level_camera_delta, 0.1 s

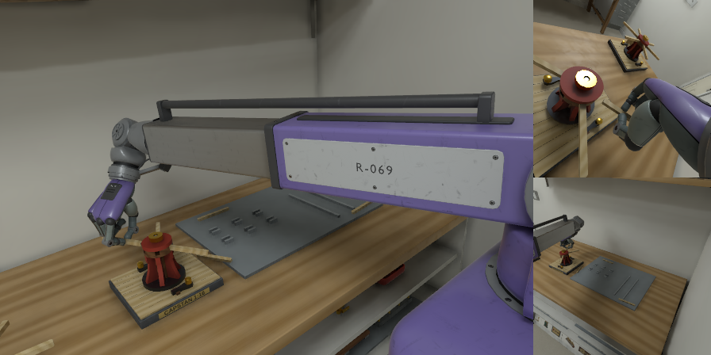R -328 407 692, 2 100 4, -38 4 -92, 0, tips 17 38 103, 19 57 103, 7 32 70, -8 28 64, -17 31 56. Base. Camera 498, -3 37 93, 100 7 0

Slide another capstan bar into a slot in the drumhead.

R502499497500496500500t500503498i501496498m500500500r500500499l501499501 B500500500
